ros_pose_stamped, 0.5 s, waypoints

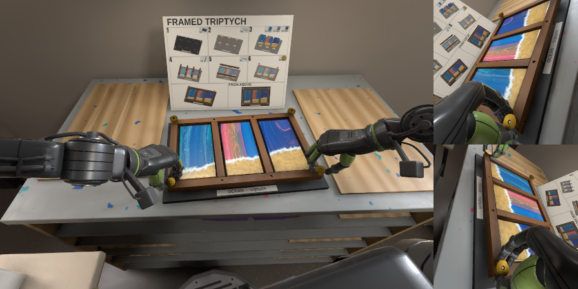R 302 -362 52, -1 0 -100, 66 75 0, 18, tips 14 29 124, 24 63 125, 6 62 125, -10 41 57, -22 41 52. L 373 25 50, 2 0 -100, -60 80 -1, 18, tips 17 -30 124, 22 -66 126, 6 -60 124, -10 -42 56, -22 -41 51. Base. Head -16 50. Camera 96 -22 495, 62 -17 -77, -27 -96 0
right_pose: {position: {x: 0.3020, y: -0.3616, z: 0.0519}, orientation: {x: -0.352, y: -0.936, z: -0.001, w: 0.005}}
right_gripper: {position: 0.0183}
right_thumb: {thumb_x: 0.0139, thumb_y: 0.0292, thumb_z: 0.1240}
right_index: {index_x: 0.0240, index_y: 0.0627, index_z: 0.1253}
right_middle: {middle_x: 0.0063, middle_y: 0.0623, middle_z: 0.1247}
right_ring: {ring_x: -0.0098, ring_y: 0.0411, ring_z: 0.0569}
right_little: {little_x: -0.0216, little_y: 0.0412, little_z: 0.0515}
left_pose: {position: {x: 0.3729, y: 0.0248, z: 0.0502}, orientation: {x: -0.317, y: 0.948, z: -0.002, w: 0.009}}
left_gripper: {position: 0.0180}
left_thumb: {thumb_x: 0.0166, thumb_y: -0.0300, thumb_z: 0.1239}
left_index: {index_x: 0.0224, index_y: -0.0660, index_z: 0.1258}
left_middle: {middle_x: 0.0060, middle_y: -0.0599, middle_z: 0.1238}
left_ring: {ring_x: -0.0102, ring_y: -0.0419, ring_z: 0.0563}
left_little: {little_x: -0.0217, little_y: -0.0413, little_z: 0.0510}
base: {forward: 0.0000, left: 0.0000, turn_left: 0.000}
head: {pan: -0.272, tilt: 0.871}

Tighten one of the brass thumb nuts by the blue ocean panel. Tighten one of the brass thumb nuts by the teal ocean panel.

right_pose: {position: {x: 0.3019, y: -0.3611, z: 0.0515}, orientation: {x: -0.005, y: -1.000, z: 0.000, w: 0.006}}
right_gripper: {position: 0.0275}
right_thumb: {thumb_x: 0.0138, thumb_y: 0.0255, thumb_z: 0.1241}
right_index: {index_x: 0.0241, index_y: 0.0672, index_z: 0.1253}
right_middle: {middle_x: 0.0064, middle_y: 0.0668, middle_z: 0.1247}
right_ring: {ring_x: -0.0100, ring_y: 0.0407, ring_z: 0.0574}
right_little: {little_x: -0.0214, little_y: 0.0406, little_z: 0.0528}
left_pose: {position: {x: 0.3699, y: 0.0235, z: 0.0485}, orientation: {x: -0.317, y: 0.949, z: 0.000, w: 0.003}}
left_gripper: {position: 0.0028}
left_thumb: {thumb_x: 0.0163, thumb_y: -0.0411, thumb_z: 0.1208}
left_index: {index_x: 0.0228, index_y: -0.0569, index_z: 0.1233}
left_middle: {middle_x: 0.0059, middle_y: -0.0573, middle_z: 0.1228}
left_ring: {ring_x: -0.0104, ring_y: -0.0421, ring_z: 0.0561}
left_little: {little_x: -0.0213, little_y: -0.0413, little_z: 0.0509}
head: {pan: -0.270, tilt: 0.871}
